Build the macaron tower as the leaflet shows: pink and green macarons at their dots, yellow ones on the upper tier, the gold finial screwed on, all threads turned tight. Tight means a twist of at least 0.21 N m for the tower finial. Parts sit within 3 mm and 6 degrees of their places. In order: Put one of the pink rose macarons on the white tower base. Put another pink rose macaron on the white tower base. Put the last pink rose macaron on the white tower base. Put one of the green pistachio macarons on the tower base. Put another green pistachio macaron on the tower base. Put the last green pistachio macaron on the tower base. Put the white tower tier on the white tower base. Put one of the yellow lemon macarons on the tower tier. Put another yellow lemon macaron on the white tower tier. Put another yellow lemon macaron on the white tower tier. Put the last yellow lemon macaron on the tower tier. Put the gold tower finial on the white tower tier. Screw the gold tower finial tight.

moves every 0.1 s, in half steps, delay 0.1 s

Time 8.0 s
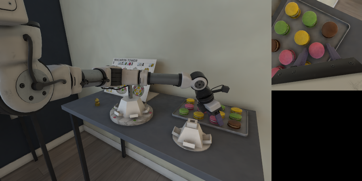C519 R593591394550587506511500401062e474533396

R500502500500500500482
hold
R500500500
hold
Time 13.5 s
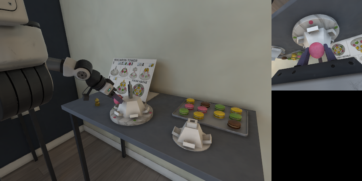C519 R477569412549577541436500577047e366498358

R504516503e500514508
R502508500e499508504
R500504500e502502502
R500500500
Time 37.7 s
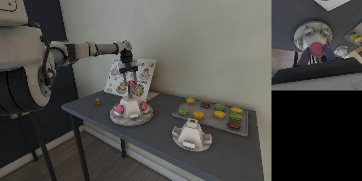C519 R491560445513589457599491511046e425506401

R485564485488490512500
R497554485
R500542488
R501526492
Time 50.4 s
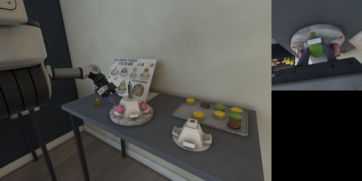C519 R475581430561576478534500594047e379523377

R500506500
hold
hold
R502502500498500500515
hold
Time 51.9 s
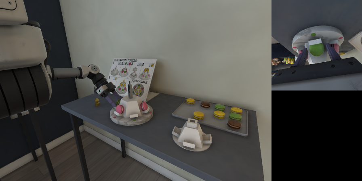C519 R473579430561576478534501594062e378523376

R468414508506506499500e486468487
R489396496513514496500
R516396483521522496500
R533408476525528495500
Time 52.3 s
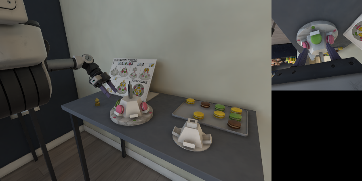C519 R467563432561576479538495593062e375517373

R546424472527530495500
R554436472528532493500
R562444471528532493500
R567452470528532493500
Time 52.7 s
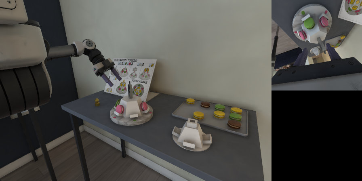C519 R475547426559578482555477581062e376510374

R573460469527530495500
R577468470527530495500
R581476471527532495500
R581482471527532495500
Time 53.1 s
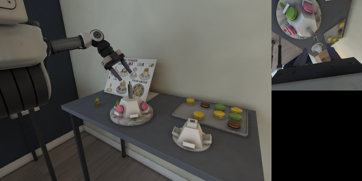C519 R489538420558580484569461561062e382506379

R583488471527532495500
R582494473527532495500
R584500475527532497500
R586506478527530497500e562502538
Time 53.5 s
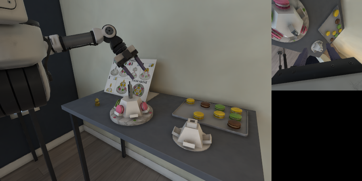C519 R506536414557581487579450535062e391504386

R586510478527530497500e564502537
R583512479527532497500
R583514481529532497500
R585520482529532497500
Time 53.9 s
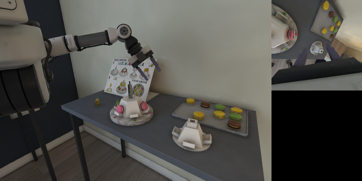C519 R523538410556582490583444508062e404503394

R585524482527532499500
R583524483527534499500
R582524485527532499500
R582526485527532499500
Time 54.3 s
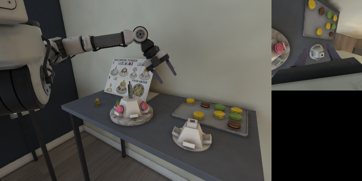C519 R540542407555583493581445478062e419503399

R582528487527532499500
R580532487527534499500
R580532487527534499500
R580532487526532501500
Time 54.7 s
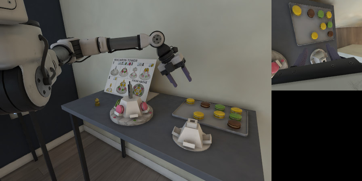C519 R556548404554584496572451451062e435504402

R581532489526532501500
R580534489526532501500
R579536491526534501500
R580534489526534501500
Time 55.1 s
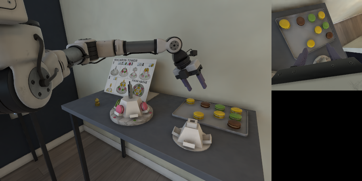C519 R572554402553585499558463428062e452506403

R580534489526534503500
R579536491526532503500
R577538490526532503500
R579540493526534503500
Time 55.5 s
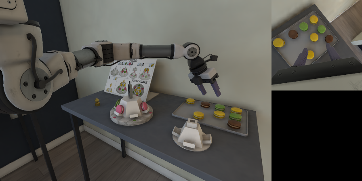C519 R588562400551586501539478411062e469509400

R579540491526532503500
R581544491522528502500
R577544490516522501500
R571544493510514502500
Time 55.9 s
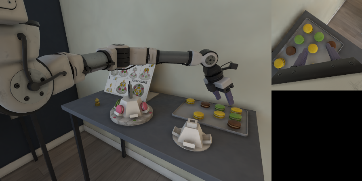C519 R605570398550587505519495402062e485513393

R554542496506506501500
R535538498504502499500
R518532501502500498500
R508520501
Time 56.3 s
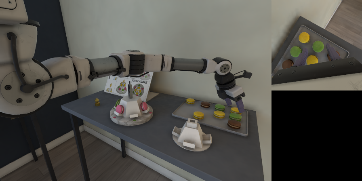C519 R616579397549587506512500401062e498519385

R502512500
hold
hold
hold
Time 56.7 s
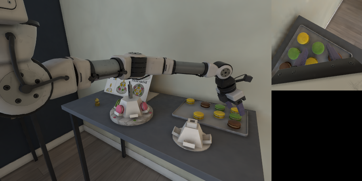C519 R617582397550587506512500401062e499521384

R502508498
R504518499
R506530499
R508536500
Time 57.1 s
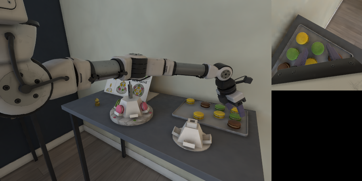C519 R617584397550587506512500401062e499522384

R506536499
R504530499
R502518500
R502512500
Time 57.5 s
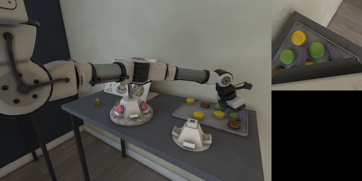C519 R619591397550587506512500401062e501525382

hold
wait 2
R500500502500500500482
hold
hold
